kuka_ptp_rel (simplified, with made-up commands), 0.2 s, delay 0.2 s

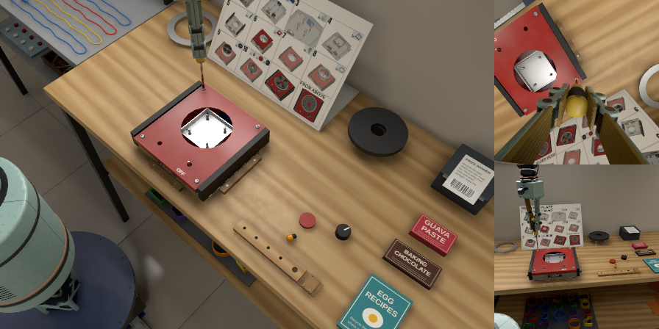R joints 65 18 115 0 46 23, 296 -563 218, 1 0 -100, 100 3 1, 30. Torso joints 75. Base. Camera -534 -585 947, 54 -6 -84, -12 -99 0

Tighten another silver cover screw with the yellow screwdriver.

PTP_REL {A1 0.02, A2 0.00, A3 0.00, A4 -0.14, A5 0.07, A6 17.48}
GRIP(20.0)
